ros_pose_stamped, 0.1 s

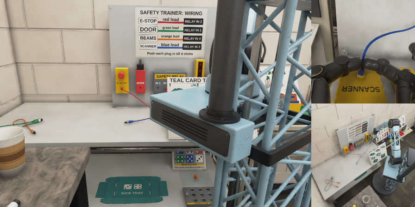R 518 -518 142, 14 -2 -99, 49 87 5, 0, tips 0 -13 159, 30 94 176, 0 9 161, -30 95 176. Camera -358 592 474, 77 -56 -30, -58 -81 1
pose: {position: {x: 0.5184, y: -0.5181, z: 0.1417}, orientation: {x: 0.252, y: 0.965, z: 0.009, w: 0.069}}
gripper: {position: 0.0000}
thumb: {thumb_x: 0.0000, thumb_y: -0.0131, thumb_z: 0.1594}
index: {index_x: 0.0303, index_y: 0.0945, index_z: 0.1761}
middle: {middle_x: 0.0000, middle_y: 0.0086, middle_z: 0.1614}
ring: {ring_x: -0.0303, ring_y: 0.0946, ring_z: 0.1759}

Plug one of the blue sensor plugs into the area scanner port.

pose: {position: {x: 0.5223, y: -0.5203, z: 0.1435}, orientation: {x: 0.251, y: 0.966, z: 0.009, w: 0.065}}
gripper: {position: 0.0001}
thumb: {thumb_x: 0.0000, thumb_y: 0.0039, thumb_z: 0.1471}
index: {index_x: 0.0303, index_y: 0.0935, index_z: 0.1761}
middle: {middle_x: 0.0000, middle_y: -0.0161, middle_z: 0.1429}
ring: {ring_x: -0.0303, ring_y: 0.0947, ring_z: 0.1758}
